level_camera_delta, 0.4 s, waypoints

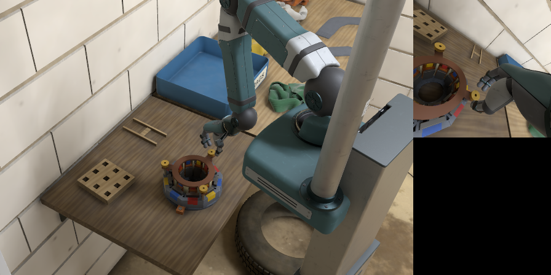R 72 1095 1116, 0 100 0, -60 0 80, 35, tips 15 21 124, 24 72 125, 6 72 125. Base. Camera 1214, 3 68 73, 100 -5 0

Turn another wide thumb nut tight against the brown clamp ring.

R500506500496500497500t501500500i500500500m500500500 B500500500
